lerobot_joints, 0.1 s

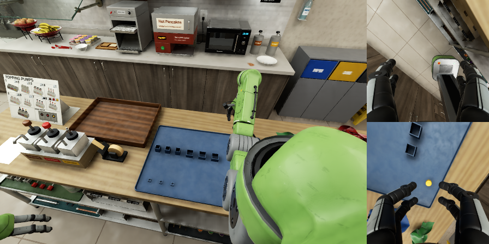R joints 50 31 33 52 110 160 83, 431 -611 205, -1 1 -100, 92 -39 -1, 44, tips 19 -30 147, 18 30 146, -18 30 146, -18 -30 147. L joints 17 -19 84 50 65 -154 138, 469 317 189, 0 0 -100, 0 -100 0, 126, tips 18 74 147, 18 -74 147, -18 -74 147, -18 74 147. Torso joints 835. Base. Head -35 45. Camera 100 -48 804, 58 -41 -71, -57 -82 0
{"right_j1.pos": 49.9, "right_j2.pos": 31.1, "right_j3.pos": 33.0, "right_j4.pos": 52.2, "right_j5.pos": 110.1, "right_j6.pos": 159.6, "right_j7.pos": 83.2, "right_grip.pos": 35, "right_thumb_x.pos": 18.8, "right_thumb_y.pos": -30.1, "right_thumb_z.pos": 146.8, "right_index_x.pos": 18.4, "right_index_y.pos": 30.3, "right_index_z.pos": 146.3, "right_middle_x.pos": -18.4, "right_middle_y.pos": 30.5, "right_middle_z.pos": 146.4, "right_ring_x.pos": -18.4, "right_ring_y.pos": -30.3, "right_ring_z.pos": 146.6, "left_j1.pos": 17.3, "left_j2.pos": -18.7, "left_j3.pos": 84.0, "left_j4.pos": 50.1, "left_j5.pos": 65.4, "left_j6.pos": -154.3, "left_j7.pos": 138.1, "left_grip.pos": 100, "left_thumb_x.pos": 18.4, "left_thumb_y.pos": 74.0, "left_thumb_z.pos": 146.6, "left_index_x.pos": 18.4, "left_index_y.pos": -74.1, "left_index_z.pos": 146.5, "left_middle_x.pos": -18.4, "left_middle_y.pos": -74.1, "left_middle_z.pos": 146.5, "left_ring_x.pos": -18.4, "left_ring_y.pos": 74.1, "left_ring_z.pos": 146.5, "t1.pos": 834.6, "forward.pos": 0.0, "left.pos": 0.0, "turn_left.pos": 0.0, "pan.pos": -35.0, "tilt.pos": 45.0}

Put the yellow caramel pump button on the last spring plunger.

{"right_j1.pos": 54.4, "right_j2.pos": 40.2, "right_j3.pos": 14.8, "right_j4.pos": 57.0, "right_j5.pos": 121.0, "right_j6.pos": 146.5, "right_j7.pos": 99.3, "right_grip.pos": 35, "right_thumb_x.pos": 18.8, "right_thumb_y.pos": -30.1, "right_thumb_z.pos": 146.7, "right_index_x.pos": 18.4, "right_index_y.pos": 30.4, "right_index_z.pos": 146.2, "right_middle_x.pos": -18.4, "right_middle_y.pos": 31.0, "right_middle_z.pos": 146.3, "right_ring_x.pos": -18.4, "right_ring_y.pos": -30.4, "right_ring_z.pos": 146.6, "left_j1.pos": 17.3, "left_j2.pos": -18.6, "left_j3.pos": 83.9, "left_j4.pos": 50.0, "left_j5.pos": 65.4, "left_j6.pos": -154.3, "left_j7.pos": 138.1, "left_grip.pos": 100, "left_thumb_x.pos": 18.4, "left_thumb_y.pos": 74.0, "left_thumb_z.pos": 146.6, "left_index_x.pos": 18.4, "left_index_y.pos": -74.1, "left_index_z.pos": 146.5, "left_middle_x.pos": -18.4, "left_middle_y.pos": -74.1, "left_middle_z.pos": 146.5, "left_ring_x.pos": -18.4, "left_ring_y.pos": 74.1, "left_ring_z.pos": 146.5, "t1.pos": 834.5, "forward.pos": -0.1, "left.pos": 0.0, "turn_left.pos": 0.0, "pan.pos": -35.0, "tilt.pos": 45.0}
